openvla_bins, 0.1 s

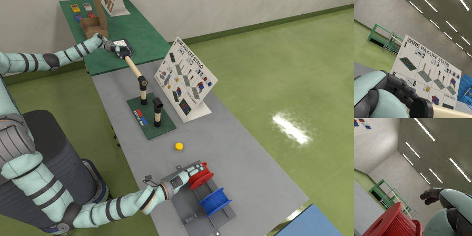R 55 234 747, 52 22 83, 70 -66 -27, 81, tips 13 -28 92, 17 107 93, 3 107 94. L -291 -351 1075, 48 81 -35, -86 34 -38, 30, tips 12 -18 104, 17 -61 105, 3 -60 105. Base. Camera 833, 9 -62 -78

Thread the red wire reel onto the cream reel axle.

128 128 128 128 128 128 255 128 128 128 128 128 128 128 128 128 128 128 128 128 128 128 50 128 128 128 128 128 128 128 128 128 128 128 128
